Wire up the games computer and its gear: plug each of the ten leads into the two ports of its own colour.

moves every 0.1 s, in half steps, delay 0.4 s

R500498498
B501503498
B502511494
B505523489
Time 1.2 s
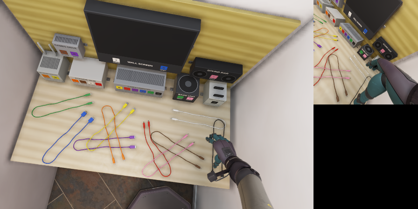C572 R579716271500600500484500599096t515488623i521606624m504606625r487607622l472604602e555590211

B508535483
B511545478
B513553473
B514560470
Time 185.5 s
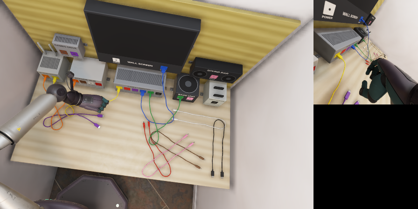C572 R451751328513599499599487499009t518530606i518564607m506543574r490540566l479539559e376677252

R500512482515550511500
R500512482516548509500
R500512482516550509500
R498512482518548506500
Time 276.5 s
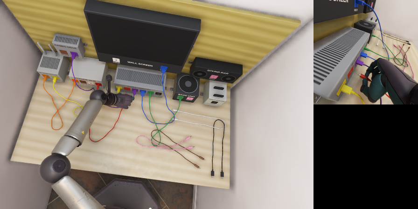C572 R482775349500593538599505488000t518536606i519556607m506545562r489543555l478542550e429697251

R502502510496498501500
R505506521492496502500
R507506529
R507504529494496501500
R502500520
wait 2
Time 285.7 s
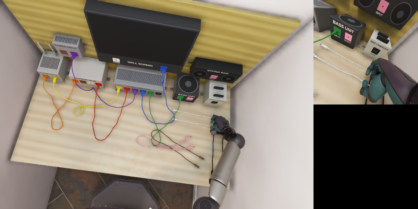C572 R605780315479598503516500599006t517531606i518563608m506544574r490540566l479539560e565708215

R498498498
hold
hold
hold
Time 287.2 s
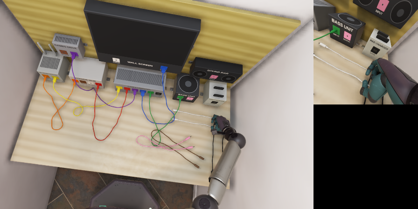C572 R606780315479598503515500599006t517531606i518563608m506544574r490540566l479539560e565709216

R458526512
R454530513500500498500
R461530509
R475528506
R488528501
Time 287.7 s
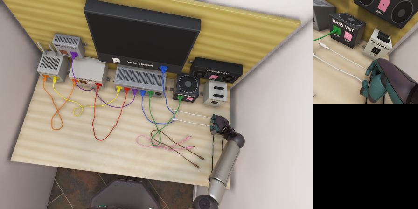C572 R604781316479598503515500599006t517531606i518563608m506544574r490540566l479539560e565708216

R494526499
hold
hold
hold
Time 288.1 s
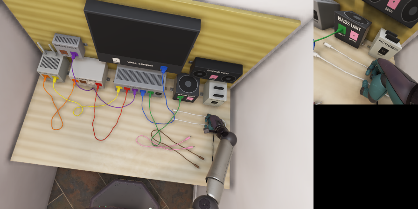C572 R598786317480598503515501599006t517531606i518563608m506544574r490540566l479539560e565708216

Rt501505500i501495500
hold
Rt500504500i500495500
Ri500495500
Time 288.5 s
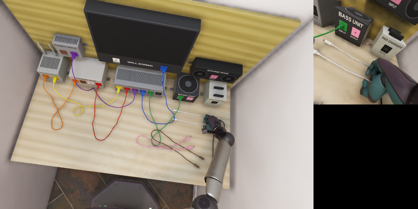C572 R598790317479598503515501599006t517531606i518563608m506544574r490540566l479539560e565710216

Ri501495500
Rt500501500i501495499
Rt500502500i500496499
Rt500503500i500495499
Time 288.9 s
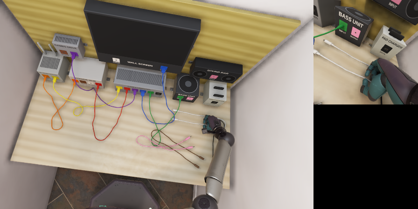C572 R598790317479598503515501599000t518536606i518558608m506544574r490540566l479539560e565710216

Rt500504500
Rt500504500i501495499
Rt500501499i500499499
Rt501507496i502493495m500500499r500500499l500501499
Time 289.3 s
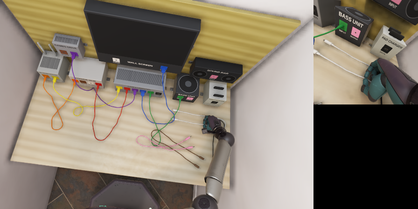C572 R598790317479598503515501599000t517537606i519553608m506544574r490540566l479539560e565710216

Rt502512493i503489492m500500497r500500497l501500497
Rt502516491i502486490l501500497
Rt501515491m500500497r500500497l501501497
Ri503486490m500500497r500500497l501500497
Rt502512493i503488492m500500497l500500498
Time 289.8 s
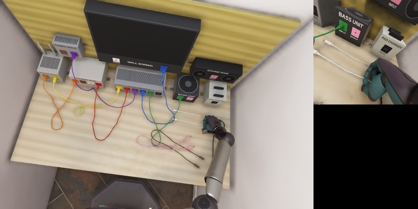C572 R598790317479598503515501599000t518538607i520552608m506544574r490540566l478539559e565710216

Rm500500497r500500497l500500498
Rm500500497l500500498
Rm500500497r499501497l500501498
Rt502513492m500500497l500501498
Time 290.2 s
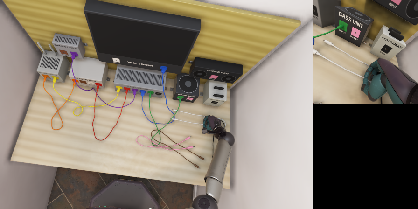C572 R598790317479598503515501599000t517538607i519551608m506544570r490540562l479540556e565710216

Ri503487491m500500497
Rt502514492m500501498r500501498l500501499
Rt502514491m500501498l500501499
Ri503486490r500501499
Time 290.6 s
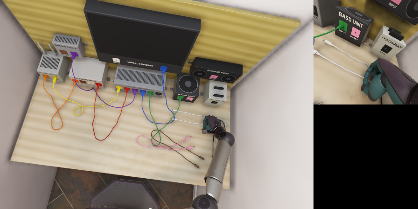C572 R598790317479598503515501599000t517538607i519551608m507544566r490540559l479540553e565710216

R498492498t502515491r500502499
R500480498
R500460498t502516490
R501442496t501511493i502489492
R501420494502500500500t501509495i502491494
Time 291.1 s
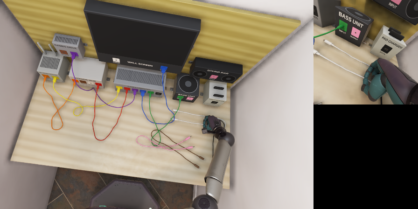C572 R598790317479598503515501599000t517538607i519551608m507545563r490542556l478542551e565710216

R502402489
R501382487
R497368488502502500500
R493360489503504497500
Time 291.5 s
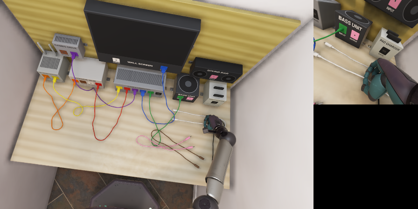C572 R598785317480598503515501599000t518538607i519551608m507545562r490543556l478542551e565707216

R490356490507504494500e482420467
R486354491507506494500
R484352491509506494500
R484352491507506494500
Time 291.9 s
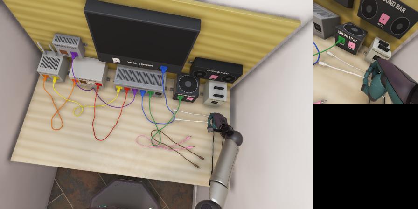C572 R598768316480598504516500599000t517538607i519551608m507545562r490543556l478542551e564697213

R482352492509506496500
R482352492509506494500
R484354491509508494500
R482354492507508494500e463442484
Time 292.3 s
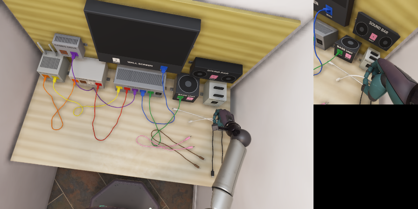C572 R597746315483598508519496598000t517538607i519551608m507545562r490543556l478542551e560683207

R482354494507508494500
R484352491507506494500
R484352491509506494500
R482350492509506494500
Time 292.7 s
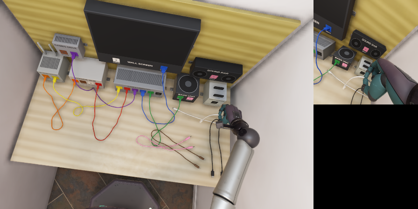C572 R595722314486598513522490597000t517538607i519551608m507545562r490543556l478542551e554671203

R482352492509508494500
R482352492509508494500
R484352491507508494500
R484360491507506494500
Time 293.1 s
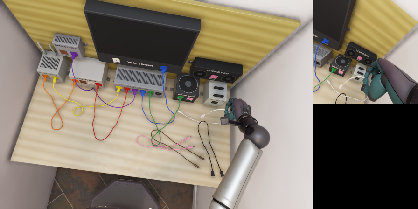C572 R593699313490598517525486596000t517538607i519551608m507545562r490543556l478542551e548663202

R484372491507506494500
R486394493505506495500
R490418494505504495500
R493446495
